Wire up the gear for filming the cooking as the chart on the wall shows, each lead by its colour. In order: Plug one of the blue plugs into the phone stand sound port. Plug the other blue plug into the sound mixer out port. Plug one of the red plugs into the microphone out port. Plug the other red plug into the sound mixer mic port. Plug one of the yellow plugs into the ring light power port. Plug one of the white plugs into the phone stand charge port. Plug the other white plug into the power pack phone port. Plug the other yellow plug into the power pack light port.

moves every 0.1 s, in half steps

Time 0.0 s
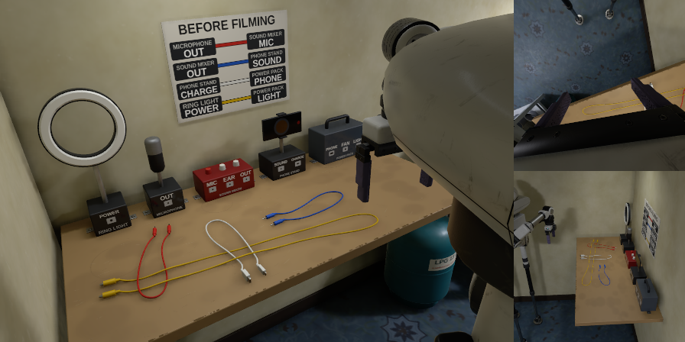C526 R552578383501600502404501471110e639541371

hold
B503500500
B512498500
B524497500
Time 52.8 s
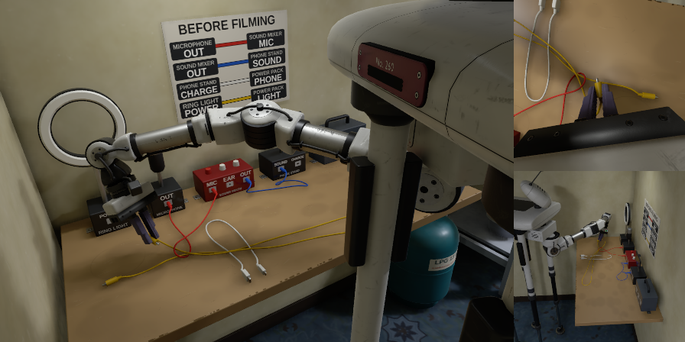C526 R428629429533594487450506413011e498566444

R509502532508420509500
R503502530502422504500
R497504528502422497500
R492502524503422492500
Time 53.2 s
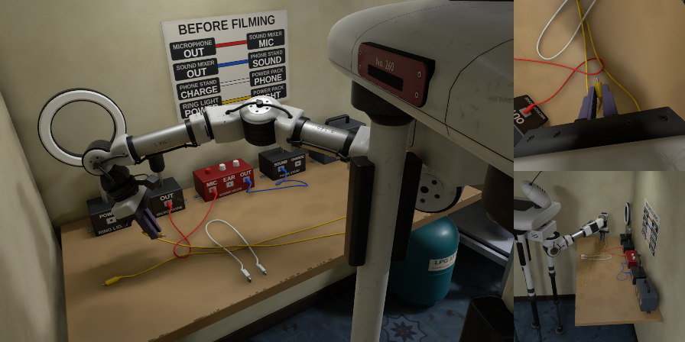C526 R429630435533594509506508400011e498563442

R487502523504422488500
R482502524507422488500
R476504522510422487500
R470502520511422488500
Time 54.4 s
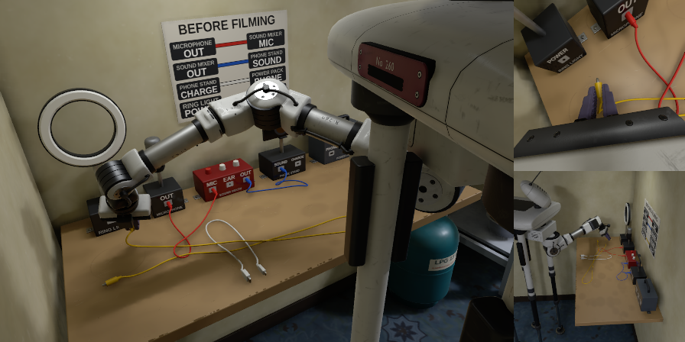C526 R408631448476584550596512525011e502555445

R451514541498442503500
R448526561499464502500
R457528560499484502500
R472520544
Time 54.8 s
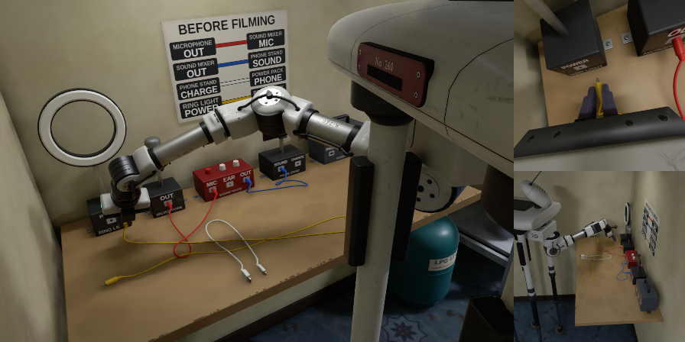C526 R399636459465584542587514547011e505561451

R486510522
R495504506500500500500
hold
hold
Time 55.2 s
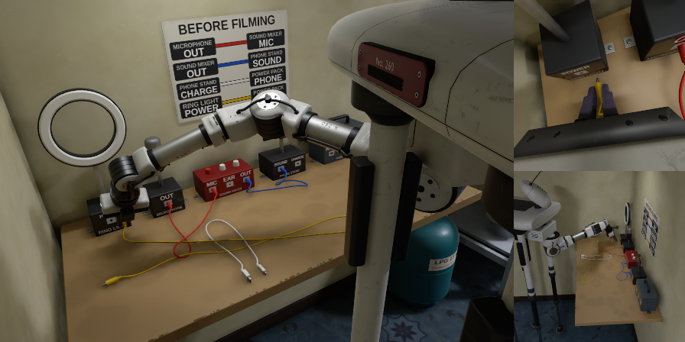C526 R398636461465584542587514547011e504563451

R482500497
R466502492502500501500
R463504489
R471504495
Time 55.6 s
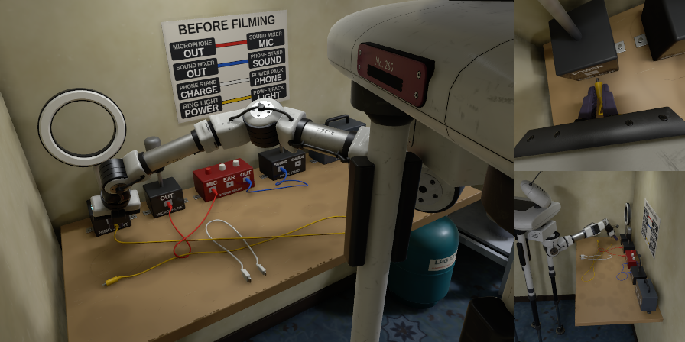C526 R392637459465583542587513547011e500566447

R480500503502500501500
R487500510
R489500517
R492500517
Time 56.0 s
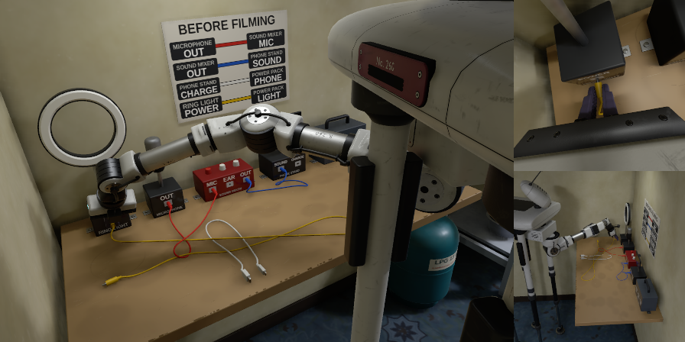C526 R389637461464583543587513547011e498569444

R493500512
hold
hold
R496500509
R493500512
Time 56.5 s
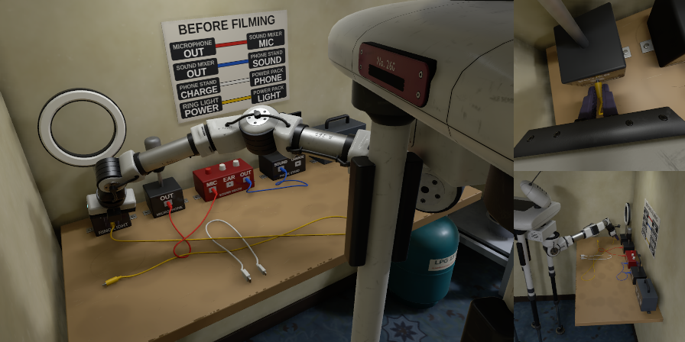C526 R389637462465583542587513547011e498569443

R491500518
R487500523
R489502522
hold
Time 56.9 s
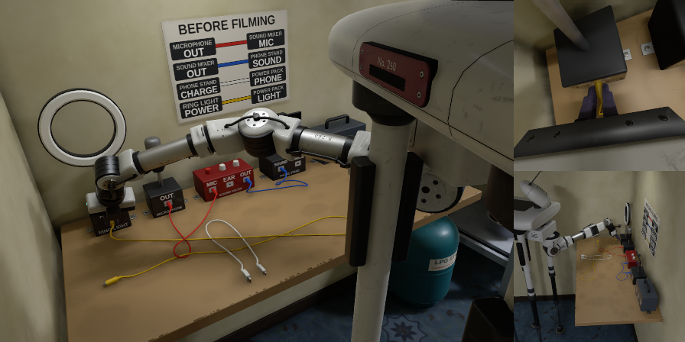C526 R388637463465584542587513547011e497570443

hold
R497500508
R500500500
R501500498
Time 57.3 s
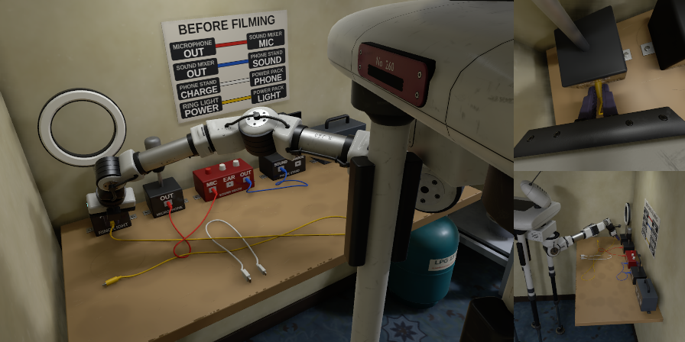C526 R388637463464583542587513547011e497570443

R501500498
hold
hold
R501500498500502500515
hold
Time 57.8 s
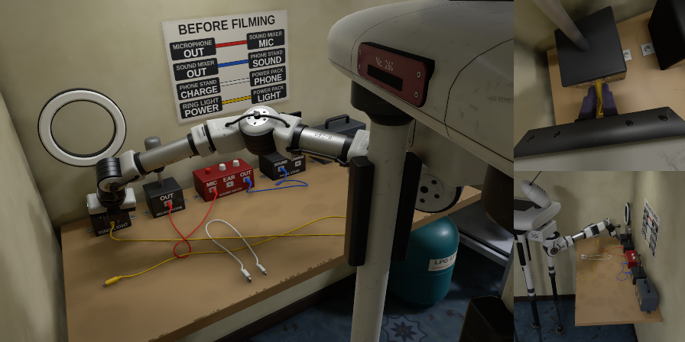C526 R388637463464583543587514547011e498569444

hold
hold
hold
hold
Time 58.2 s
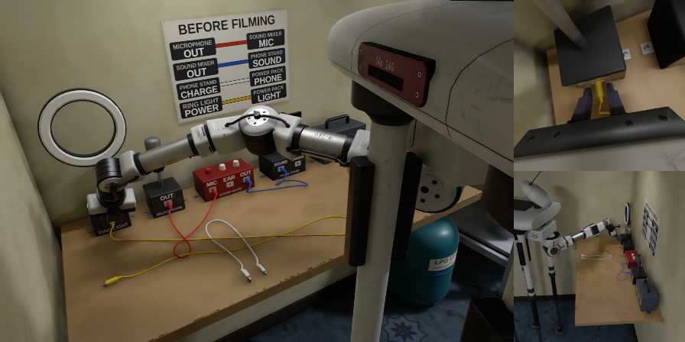C526 R389637463464583543588514546026e498569443

R504490495
R507472488
R518450476500504500500
R532432461500512500500
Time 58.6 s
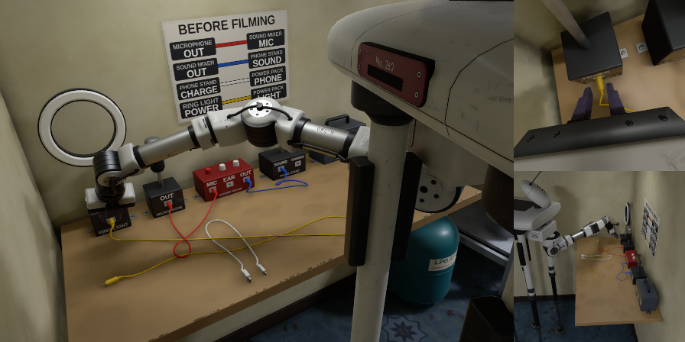C526 R391629459465583544588514545026e499565444

R550438458500530497500
R568466464499556494500
R579492469499572494488
R582500472498578496500
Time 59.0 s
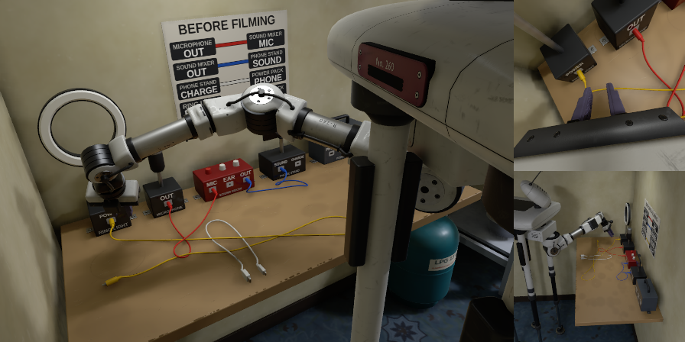C526 R405623451487584553599512506026e499556441

R583502473495578496500
R583502473492578494500
R582504472490578497500e498498496
R580504471487578500500
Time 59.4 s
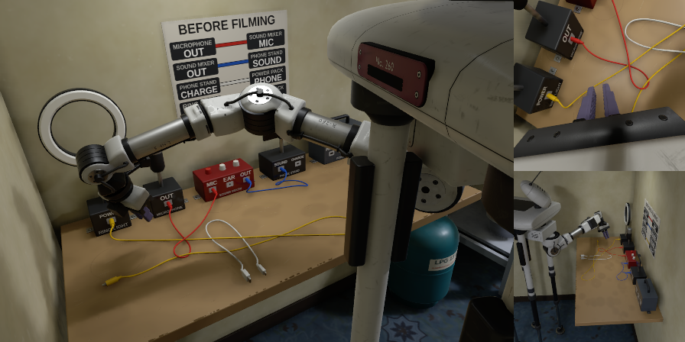C526 R422623445516587547587510451014e498556439

R582502472488578503500
R582500472488578503500
R582502472490578503500
R580502471493578500500
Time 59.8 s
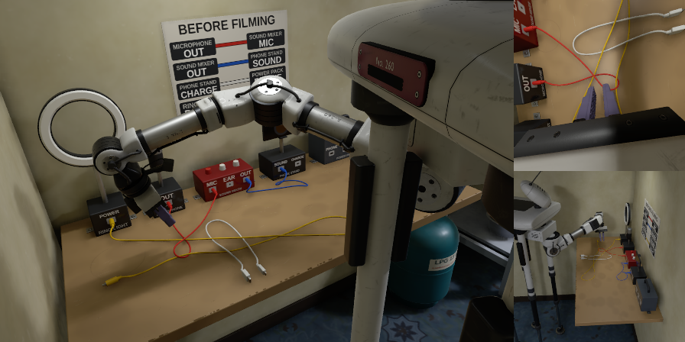C526 R439624439533591526547508412014e504554447

R580502471495578496500
R579502472496578495500
R581502473496578492500e546484545
R582500472496580489500
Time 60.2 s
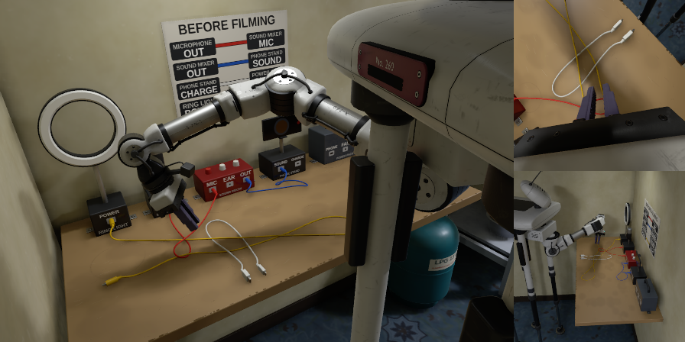C526 R454624433543590504500505400014e513551456

R580500471496580489500
R577502471493578490500e574504564
R580506471493578492500e592522578
R585512471492578497500e609522578
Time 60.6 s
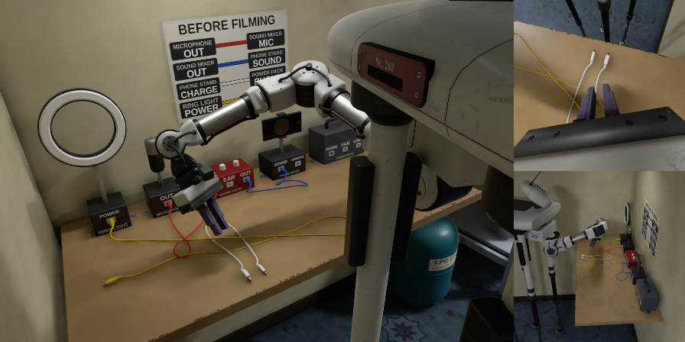C526 R473625426541587472440503420014e528551469

R585524471494570498500e611506562
R580538471496556499500e597502544
R568542474497538500500
R549534482499524502500
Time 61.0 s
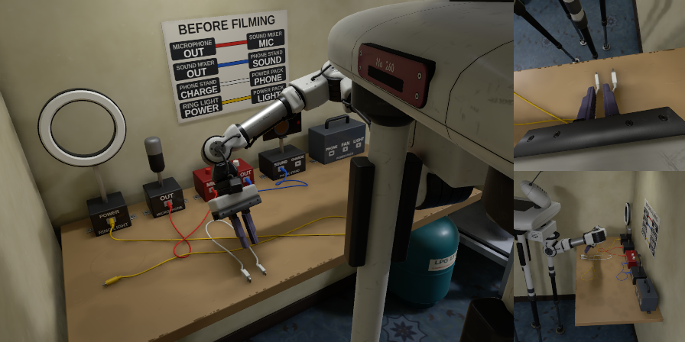C526 R489632420527586458416500446014e548552479

R527520491500514500500
R511510496
R503502500500502500500
hold
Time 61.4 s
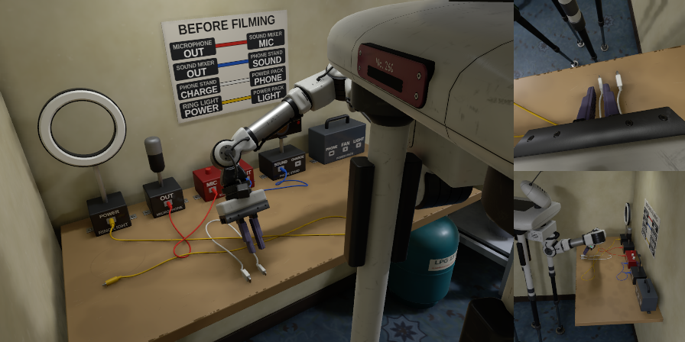C526 R491634419525587457413500450014e552551480

R500500500
R501504498498500503500
R504510498493500510500
R508516496488500519500
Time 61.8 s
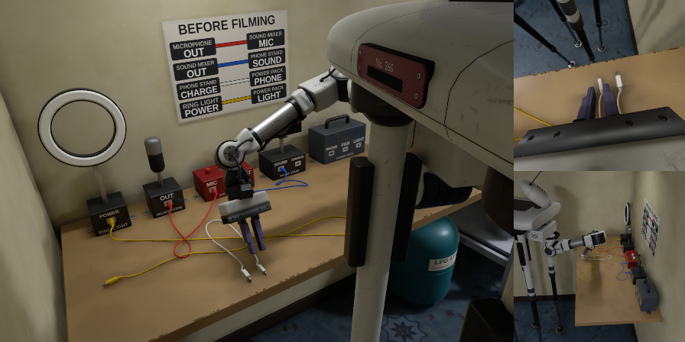C526 R492636419521586454414495450014e554552481

R510522493484500528500
R512524494481500531500
R512524494483500529500
R509524494486500522500
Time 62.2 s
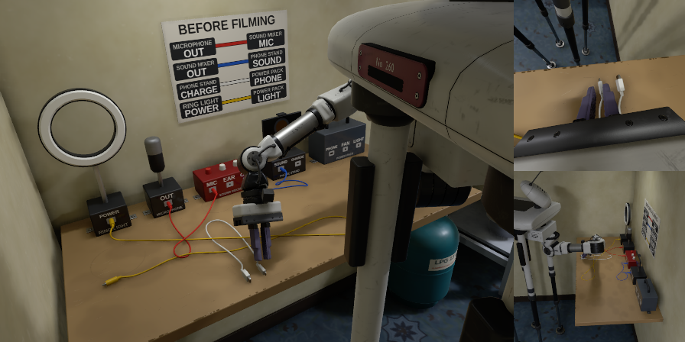C526 R494641417503583444417470452014e568561485

R504524495490500513500
R500520497
R497510498
R492504497
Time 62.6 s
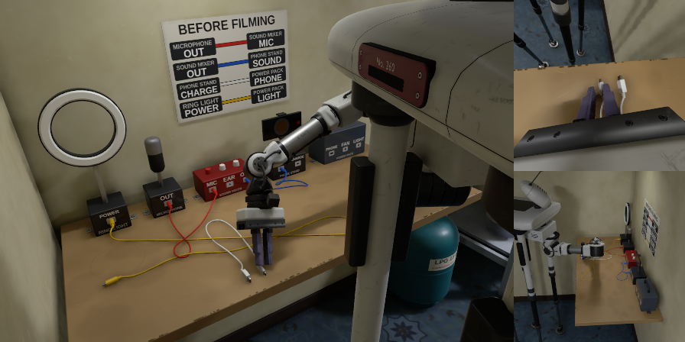C526 R494643417500581441419466453014e571566486

R491504496
R491506496502500497500
R494508495504500495500
R497506498505500494500
